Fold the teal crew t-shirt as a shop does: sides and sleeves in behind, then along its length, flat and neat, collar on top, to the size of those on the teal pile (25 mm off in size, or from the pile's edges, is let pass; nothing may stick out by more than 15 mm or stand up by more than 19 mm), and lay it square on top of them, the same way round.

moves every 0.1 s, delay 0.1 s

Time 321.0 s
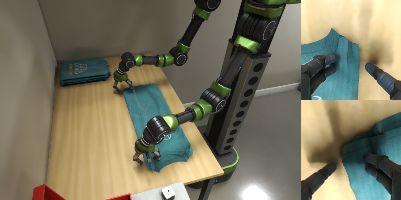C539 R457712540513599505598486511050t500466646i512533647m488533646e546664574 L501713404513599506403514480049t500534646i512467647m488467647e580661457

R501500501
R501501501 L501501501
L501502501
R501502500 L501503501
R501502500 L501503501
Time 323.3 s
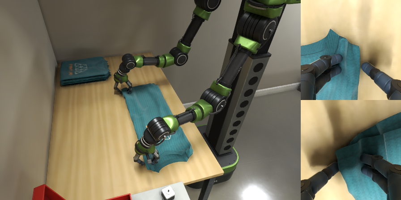C539 R458715541512599505599487511033t500474645i512523647m488524646e547665575 L501714403512599505403512480031t500526645i512479647m488478647e580662457

Ri500495500m500495500 Lt500495500i500506500m500506500
Rt500504500i500495500m500495500 L502502502t500495500i500506500m500506500
Rt500504500i500494500m500495500 Lt500496500i500506499m500506499
R501502501t500504500i500494500m500495500 Lt500496500i500506499m500506499
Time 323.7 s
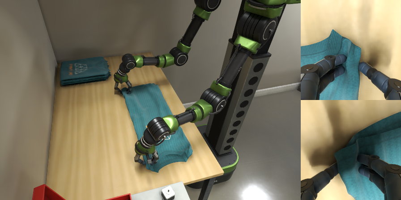C539 R458715541513599505599487511024t500478645i512519647m488520647e547665575 L501714404512599505403513480020t500521645i512484647m488484647e580662457

R501503501t500504500i500494500m500495500 L502502501t500496501i500506500m500506500
Rt500504500i500494499m500495500 Lt500496500m500505500
R501502501t500504500i500493499m500495500 L501503501t500495500i500505500m500505500
Rt500504500m500495500 L501503501t500495500i500506500m500506500
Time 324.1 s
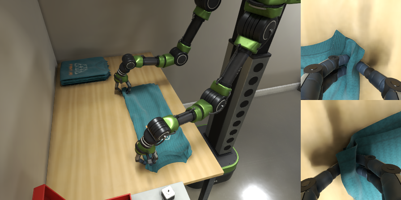C539 R458715541513599505598487511015t500482645i512513647m488516647e547665575 L502714404512599505403513480011t500517645i512490647m488489647e580662457

Rt500504500i500494500m500495500 Lt500495500m500506499
Rt500505500i500494500m500494500 Lt500495500i500506499m500507499
R500503501t500505500i500493499m500494500 Lt500495500i500507499m500507499
Rt500506500i500497499m500496500 Lt500494499
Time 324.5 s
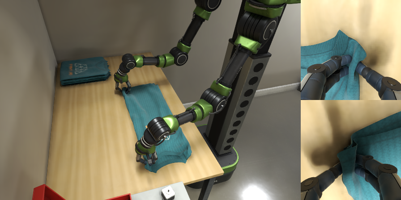C539 R458715541513599505598486511009t500486646i512510648m488512648e547665574 L502714404512599505403513480002t500513646i512494648m488493648e580662457

Rt500504499m500499499 Lt500497499i500502499m500503499
R501503501t500514494i500486494m500488495 Lt500484493i500512494m500513494
Rt500525486i500476489m500478490 Lt500473485i500522488m500523488
Rt500533478i500469483m500471485 Lt500466477i500528483m500529483
Rt500531479 L501502501t500467478
hold
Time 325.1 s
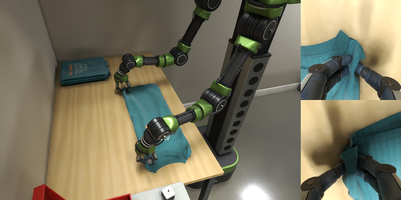C539 R458715541513599505598486511003t500489645i512509647m488510646e547665575 L502715404512599505403513480000t500511645i512495647m488494647e580662457

R500502500t500531480
L501503501
hold
hold
R501503501
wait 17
R501501501 L501501501
R501498501500500501500 L501499501
R501494501500501502500 L501495501499501501500
R502490501499501503500 L502490501499501502500
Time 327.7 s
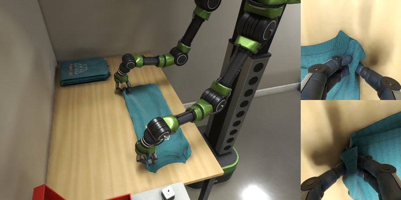C539 R458714541513599505598487511003t500489645i512509647m488510646e547665575 L502714404512599505403513480000t500511645i512495647m488494647e580662457

R503484502499501504500 L503483501498500504500
R504479502498501505500 L504478501498500505500
R504475503498501506500 L504475502498500505500
R504473503498501506500 L504474502498500505500
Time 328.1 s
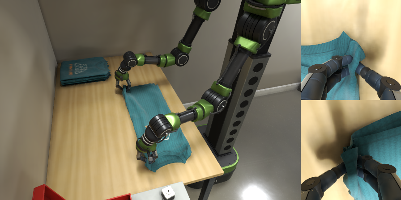C539 R458710541509600504599491510003t500489645i512509647m488510646e549666575 L502710404509600503402509481000t500511645i512495647m488495647e582663459

R504473503498502506500 L503472502498500506500
R504473503497502506500 L504472502497501506500
R504473503497502506500 L505472503497501506500
R504472504497502506500i500471484 L504472503497501506500
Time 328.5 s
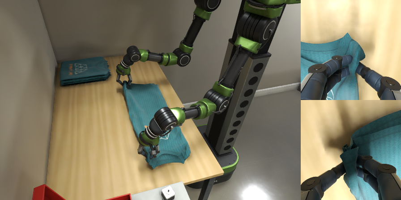C539 R459699542500600500600500508003t500489645i512509647m488510646e553667577 L503699404501600500402501481000t500511645i512495646m488495647e586665461

R505473505497502506500 L504473504498501506500
R504473505497501506500 L504473504498501506500
R504473505498501506500 L505473504498501506500
R505472506498502506500 L504472505497501506500
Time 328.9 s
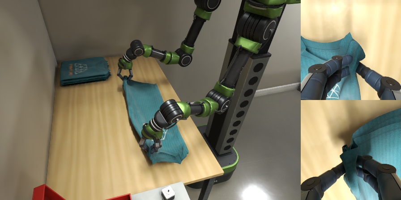C539 R461690543493600497600507506003t500489645i512509647m488510646e555668578 L504690405493600497402493482000t500511645i512495646m488495647e588666462

R505473506497502506500 L504472505497501506500i500527484
R505473506497502506500 L505473506497501506500
R505475506497502506500 L505474506498501506500
R505476506498502505500 L505476506498500505500
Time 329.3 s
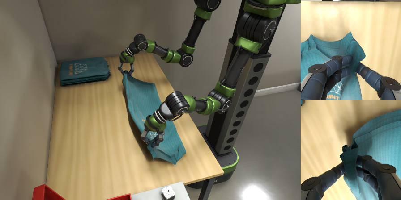C539 R462680545485599494599515504003t500489645i512509647m488510646e557669579 L505680407486599494402485484000t500511645i512495646m488495647e590667463

R504480506498501504500 L503479505498500504500
R503484505498501504500 L503484504498500503500
R503489504 L502489503499501503500
R502492502 L502493502
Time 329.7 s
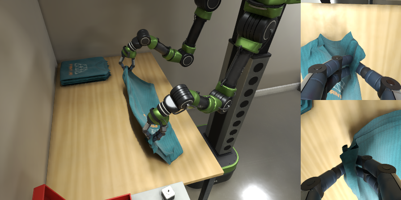C539 R463674546481598492598520502003t500489645i512509647m488510646e558669580 L506674408481598491403480485000t500511645i512495646m488495647e590667463

R502495501500500501500
hold
L501498501
hold
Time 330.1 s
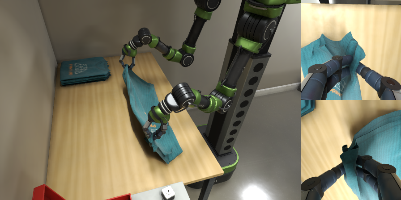C539 R463672546479597492598521501003t500489645i512509647m488510646e558669580 L506672408480598491403479485000t500511645i512495646m488495647e591667464

hold
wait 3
R500497502 L501497501
R500494502499500502500 L501494501499500502500
R499488503499500503500 L500488502499500503500
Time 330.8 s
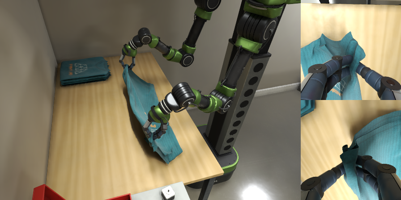C539 R463671546479597491598522502003t500489645i512509647m488510646e558669580 L506671409479597491404478485000t500511645i512495646m488495647e591667463

R499483504498500504500 L499483503498500504500
R498476504497500506500 L498475504497500505500
R496470505497500507500 L496470504497500507500
R494466505496500508500 L494465504497499509500
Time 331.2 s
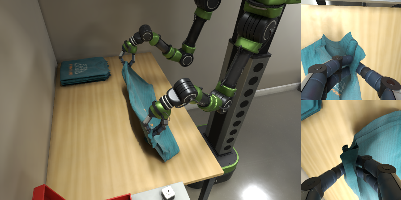C539 R462665547474596489596526501003t500489645i512509647m488510646e557669580 L506665409475596489405473486000t500511645i512495646m488495647e590667463

R492463506496500509500 L493462505496499509500
R491462506496500509500 L492461505496500509500
R490462505496500509500 L491462505496500509500
R490462505496500510500 L490463504496500510500
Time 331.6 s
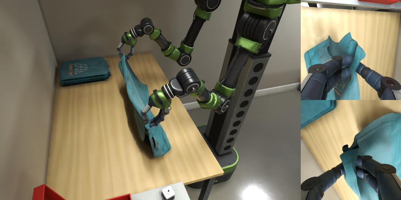C539 R459652549464592484593536500003t500489645i512509647m488509646e554668579 L502652411465592484408463487000t500512645i512495646m488495647e588666462

R489463505496501510500 L489463504496500510500
R488464505496501510500 L489463504496500510500
R487465504496500509500 L488464504496500509500i500527485
R487466503497500507500 L487465503497500508500
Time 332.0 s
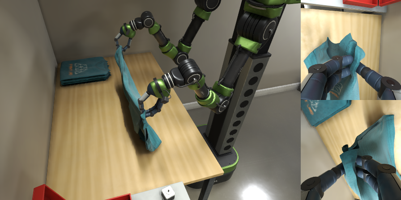C539 R453638550453586480588548497003t500489645i512509647m488509646e547665578 L497638412453586479414450489000t500512646i512496646m488495647e584664460

R485466503497500506500 L485466502497500506500
R483466503497500505500 L483466501498500505500
R481466502498500505500 L481466501498500505500
R479467501498500505500 L479466501498500505500
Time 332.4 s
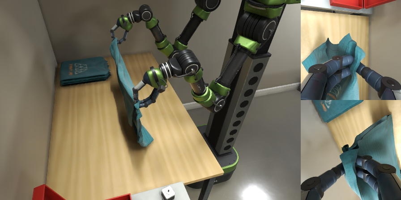C539 R448628551448582477585553496003t500489645i512509647m488509646e541662577 L492627412448582477417445490000t500512646i512496646m488495646e579661457

R478467501498500505500 L478467500498500505500
R476467501498500505500 L476467500498500505500
R475468500498500505500 L475468499498500505500
R474469499498500505500 L474468499497500505500
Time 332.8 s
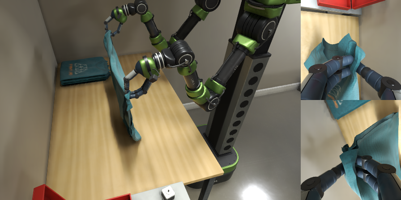C539 R439616551444579475582557495003t500489645i512508647m488509646e531656576 L483616412443579476420440492000t500512646i512496646m488495646e570655454

R474470499498500505500 L474469498497500505500
R473470499498500505500 L474470498498500505500
R473471499498500505500 L473471498498500505500
R473472498498500506500 L473472498498500505500
